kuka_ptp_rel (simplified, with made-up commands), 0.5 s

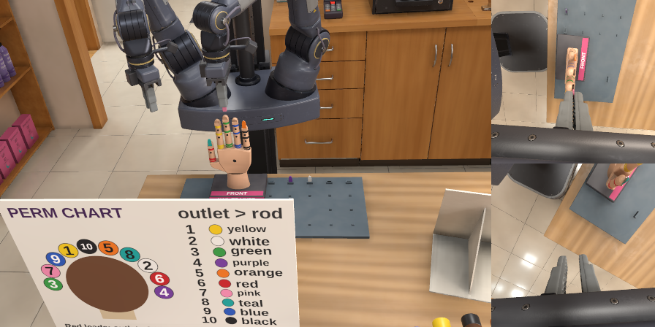R joints -17 4 -13 110 -21 68 72, 370 -251 1092, 0 0 -100, 86 50 0, 16. L joints -44 36 -4 83 -13 75 -50, 415 -52 1110, 0 1 -100, 99 -11 0, 1. Torso joints 561. Camera 1580 64 1737, -81 -5 -58, 0 100 -9

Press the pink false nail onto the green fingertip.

L: PTP_REL {A1 0.30, A2 0.81, A3 0.02, A4 1.84, A5 -0.21, A6 -2.64, A7 0.42}
L: GRIP(0.0)
